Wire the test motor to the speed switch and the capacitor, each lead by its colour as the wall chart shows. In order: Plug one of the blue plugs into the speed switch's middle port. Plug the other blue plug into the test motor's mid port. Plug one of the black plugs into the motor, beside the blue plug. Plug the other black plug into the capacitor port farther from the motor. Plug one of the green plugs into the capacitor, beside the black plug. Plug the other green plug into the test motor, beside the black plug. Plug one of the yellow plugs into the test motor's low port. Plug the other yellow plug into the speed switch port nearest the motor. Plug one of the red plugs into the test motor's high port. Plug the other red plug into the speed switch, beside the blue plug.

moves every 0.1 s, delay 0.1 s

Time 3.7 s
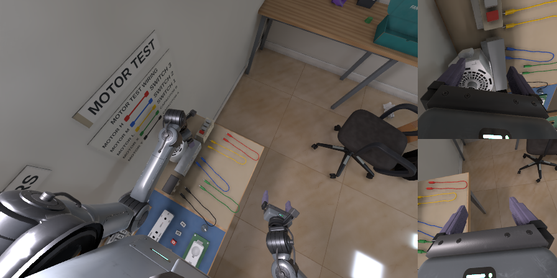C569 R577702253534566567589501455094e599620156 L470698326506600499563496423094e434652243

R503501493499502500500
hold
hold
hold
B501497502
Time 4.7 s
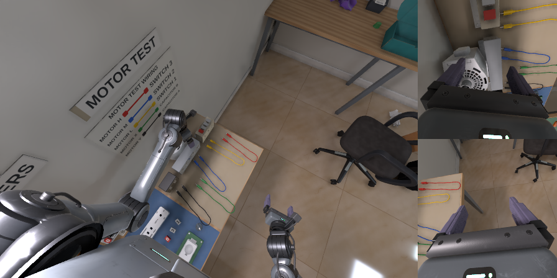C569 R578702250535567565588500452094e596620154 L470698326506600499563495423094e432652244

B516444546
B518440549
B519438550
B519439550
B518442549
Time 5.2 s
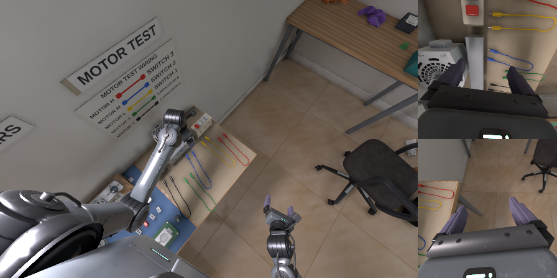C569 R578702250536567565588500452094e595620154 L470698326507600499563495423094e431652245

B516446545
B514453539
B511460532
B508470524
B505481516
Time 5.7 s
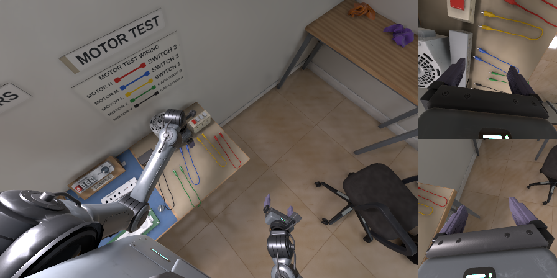C569 R578702250535567565588500452094e599620155 L470698326507600499563495423094e433652243

B502492507
B501499505
B500501510
B500500520
B499499529
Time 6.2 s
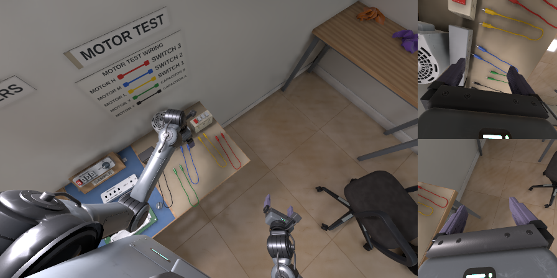C569 R578702250535567565588500452094e599620155 L470698326506600499563496423094e434652243

B499499536
B500499544
B500499551
B500499558
B499498563
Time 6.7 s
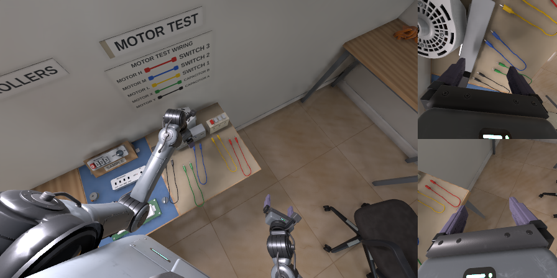C569 R578702250535567565588500452094e598620152 L470698326506600499563495423094e435652244

B499498568
B500499573
B500499576
B500499579
B499498580
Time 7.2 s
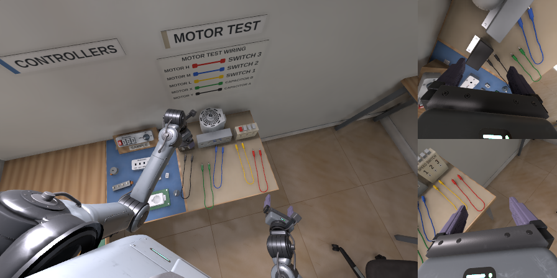C569 R578702250535567565588500452094e598620151 L470698326506600499563495423094e435652244

B499498581
B499499581
B500499579
B500498578
B500498574
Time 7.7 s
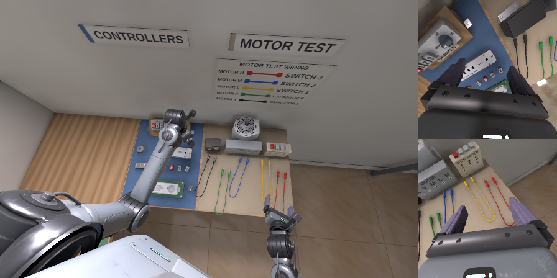C569 R578702251535567565588500452094e599620155 L470698326506600499563495423094e434652243

R500500499 B499499571
B499499566
B500499561
B500499554
B500499548
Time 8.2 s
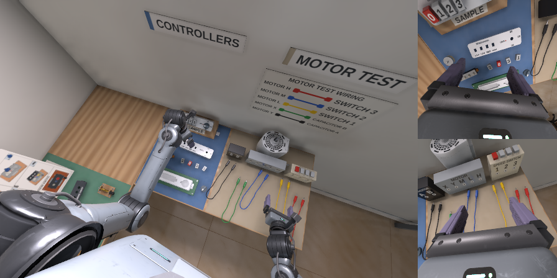C569 R578702250535567565588500452094e599620155 L470698326507600499563495423094e434652243

B499499541
B499500533
B500500524
B500500516
B500499508
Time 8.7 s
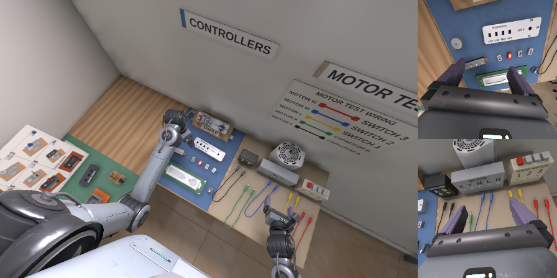C569 R578702250535567565588500452094e599620155 L470698326506600499563495423094e434652243

hold
hold
hold
hold
hold
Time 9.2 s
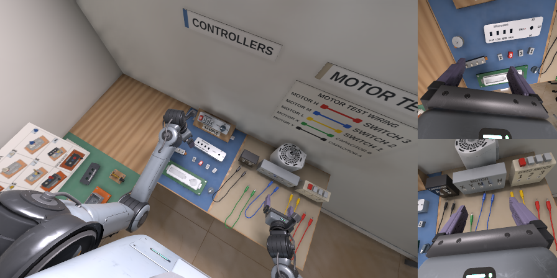C569 R578702250535567565588500452094e599620155 L470698326506600499563496423094e434652243

R502505503498502501460
R504511506496505503460
R507517511494508505460
R509523513492510506500
R510526515491511507500
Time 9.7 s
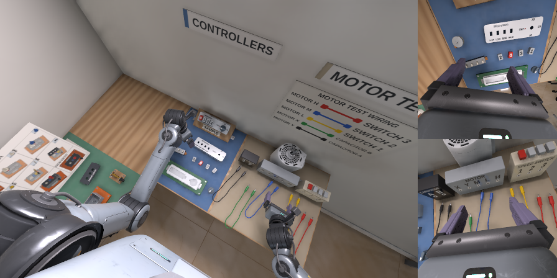C569 R581711255538576553581501441080e598623159 L470698326506600499563496423094e434652243

R510526515491511507460
R509524513491511506460
R507521511492509506467
R505516508494507505500
R504511505496505503500
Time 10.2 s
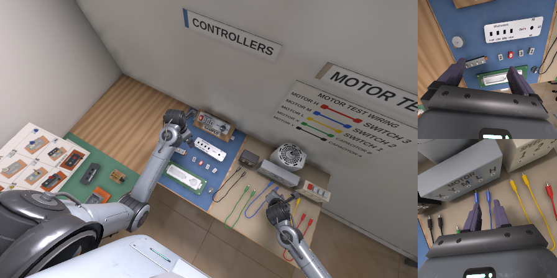C569 R585722262537586536569500428025e592631167 L470698326506600499563496423094e434652243

R502506502
R501502501499501501500
R500500500
hold
hold
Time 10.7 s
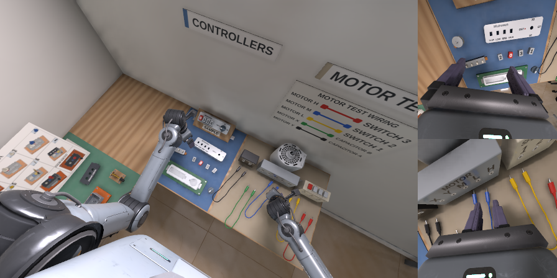C569 R586723262536587534568500427025e590633167 L470698326506600499563496423094e434652243

hold
R503510503499500501500
R506520506497500503500
R507525508496500504500
R507526508496501504500
R507524506498501503500
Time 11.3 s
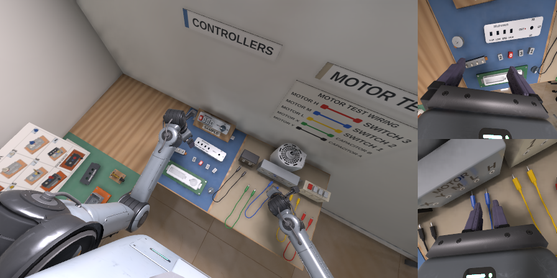C569 R589734265532590529568500426025e586637173 L470698326506600499563496423094e434652243

R506518505
R504511503
hold
R500501500
R500501500500500500475
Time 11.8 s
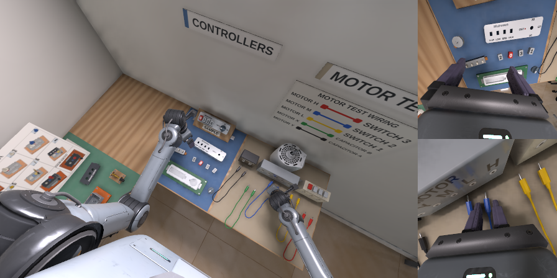C569 R590739267531591529567500426026e584638177 L470698326506600499563496423094e434652243

hold
hold
hold
hold
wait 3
R499492500
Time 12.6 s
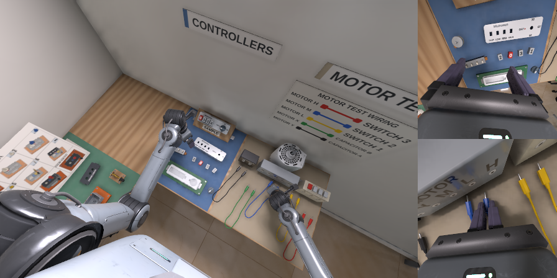C569 R591739267531591529567500426012e584638177 L470698326506600499563496423094e434652243

R500483498500499500500
R510478493500497500500
R522478487500494500500
R533486482500492500500
R540496479500490500500e518482482
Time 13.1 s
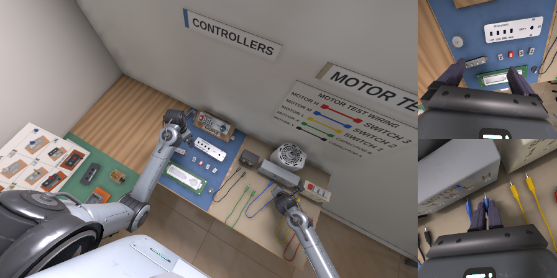C569 R597729263530590531572500431012e592631168 L470698326506600499563495423094e434652243

R542501478500489500500e516482484
R541501479500489500500
R537501481500490500500
R532501484500492500500
R524501488500494500500
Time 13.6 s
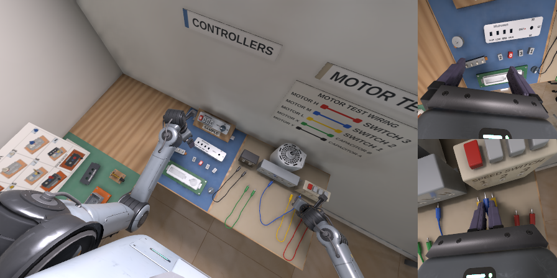C569 R618730251523590536584500446012e600622162 L470698326506600499563495423094e434652243

R517500492500495500500
R508500495
R503500498
hold
R500500500
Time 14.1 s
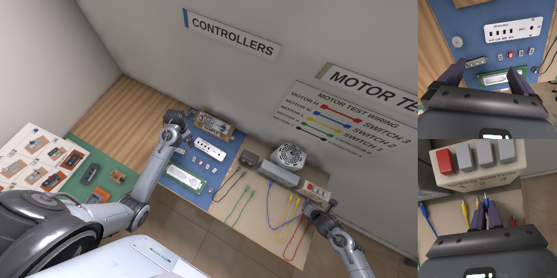C569 R624730248521590537587500451012e601620162 L470698326506600499563496423094e434652243

hold
hold
hold
R502500504
R504500508
R505500509
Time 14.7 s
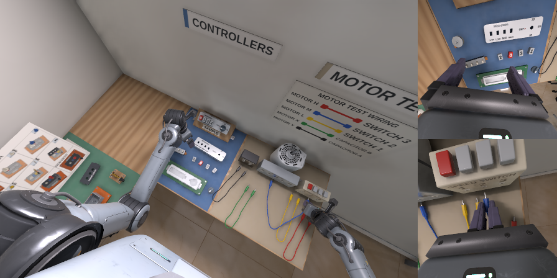C569 R625730250521590537587500451012e601621163 L470698326506600499563496423094e434652243

R505500508
R504499508
R504499508
R506497511502500499500
R506496512503500498500
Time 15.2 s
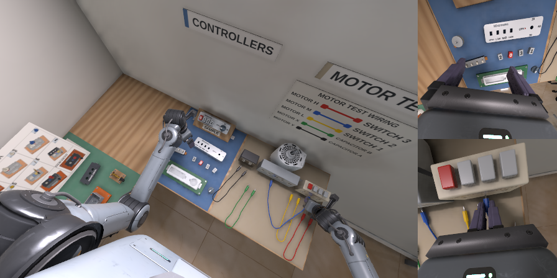C569 R627730253521591537587500451012e601622167 L470698326506600499563496423094e434652243

R507495513504500498500
R509494516
R510492518504500498500
R511491520505500497500
R511491521
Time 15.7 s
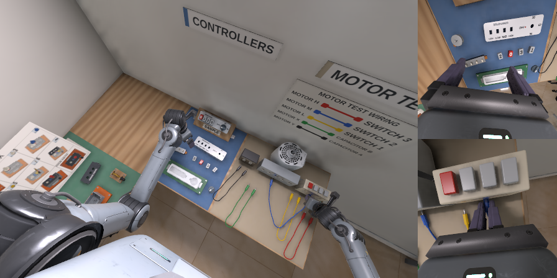C569 R628730255521590537587499452012e601622169 L469699325506600499563495423094e434651243

R511491520
R508493514504501499500
R504494508503501499500
R501497503502500500500
R498499498501500500500
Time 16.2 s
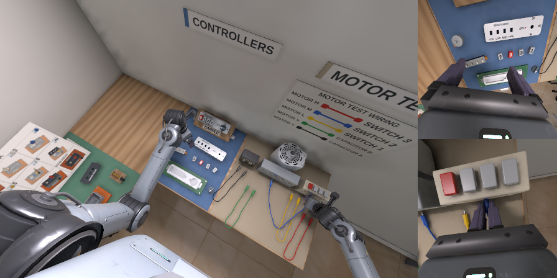C569 R628730254521591537587500451012e601622168 L470698326506600499563495423094e434652243

R498500498500500500500
R498500498
hold
hold
R500500499500500500500
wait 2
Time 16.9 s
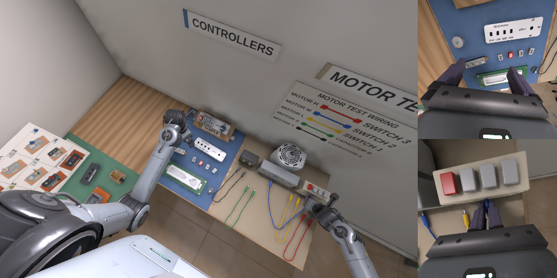C569 R628730254521590537587500451012e601622167 L470698326506600499563496423094e434652243

hold
R500500500
hold
hold
hold
R500500500500500500514
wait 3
